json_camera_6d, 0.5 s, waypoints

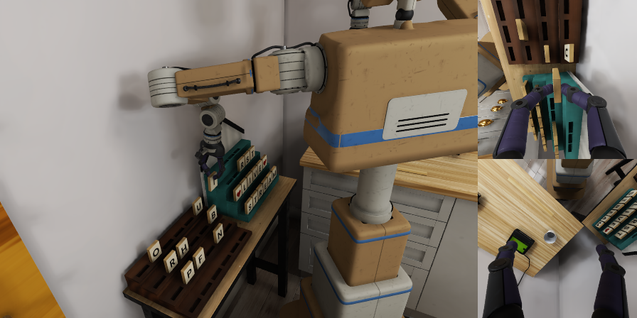R 431 -340 1188, 6 86 51, -98 15 -12, 126, tips 0 -74 146, 0 74 147. L -96 57 1138, -5 83 56, -88 -30 36, 7, tips 0 12 146, 0 -12 146. Base. Camera 1646, -6 -86 -51
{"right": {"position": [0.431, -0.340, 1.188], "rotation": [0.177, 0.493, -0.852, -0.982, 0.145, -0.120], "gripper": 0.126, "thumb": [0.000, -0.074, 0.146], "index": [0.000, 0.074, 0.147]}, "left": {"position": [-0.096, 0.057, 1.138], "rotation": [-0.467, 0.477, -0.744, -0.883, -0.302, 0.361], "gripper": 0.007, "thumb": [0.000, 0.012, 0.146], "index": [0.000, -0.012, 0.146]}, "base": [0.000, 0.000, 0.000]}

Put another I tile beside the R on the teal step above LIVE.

{"right": {"position": [0.432, -0.340, 1.188], "rotation": [0.177, 0.493, -0.852, -0.982, 0.143, -0.121], "gripper": 0.126, "thumb": [0.000, -0.074, 0.146], "index": [0.000, 0.074, 0.147]}, "left": {"position": [-0.036, 0.017, 1.215], "rotation": [-0.468, 0.475, -0.745, -0.882, -0.297, 0.365], "gripper": 0.000, "thumb": [0.000, 0.002, 0.142], "index": [0.000, 0.004, 0.139]}, "base": [0.000, 0.000, 0.000]}
